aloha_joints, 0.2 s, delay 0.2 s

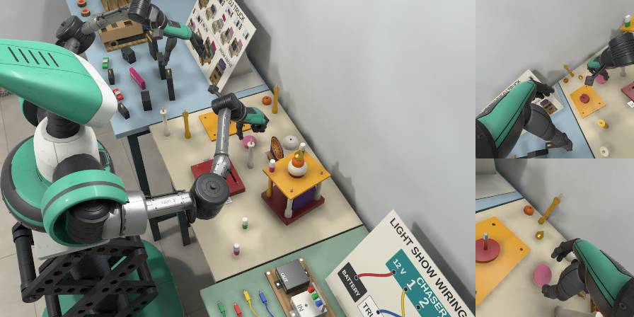R joints 81 5 -79 72 -141 73 -121, 600 101 65, 0 -1 -100, 98 17 0, 58, tips 15 11 125, 24 83 126, 6 84 125, -10 40 66, -22 39 60. L joints 74 72 -31 127 76 -98 45, 442 271 301, 0 0 -100, -100 0 0, 96, tips 15 12 123, 21 -106 124, 4 -106 125, -13 -107 122, -28 -104 102. Torso joints 220. Base. Camera 126 -907 1265, 25 59 -77, 92 -39 0
[1.292, 1.261, -0.547, 2.214, 1.331, -1.706, 0.782, 1.00, 0.015, 0.012, 0.123, 0.021, -0.106, 0.124, 0.004, -0.106, 0.125, -0.013, -0.107, 0.122, -0.028, -0.104, 0.102, 1.416, 0.085, -1.380, 1.259, -2.458, 1.269, -2.113, 0.60, 0.015, 0.011, 0.125, 0.024, 0.083, 0.126, 0.006, 0.084, 0.125, -0.010, 0.040, 0.066, -0.022, 0.039, 0.060, 0.220, 0.000, 0.000, 0.000]

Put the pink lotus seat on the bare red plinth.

[1.291, 1.261, -0.547, 2.214, 1.332, -1.705, 0.782, 1.00, 0.015, 0.012, 0.123, 0.021, -0.106, 0.124, 0.004, -0.106, 0.125, -0.013, -0.107, 0.122, -0.028, -0.104, 0.102, 1.406, 0.085, -1.388, 1.257, -2.468, 1.252, -2.108, 0.60, 0.015, 0.011, 0.124, 0.024, 0.083, 0.126, 0.006, 0.084, 0.125, -0.010, 0.040, 0.066, -0.021, 0.039, 0.059, 0.220, 0.000, 0.000, 0.000]
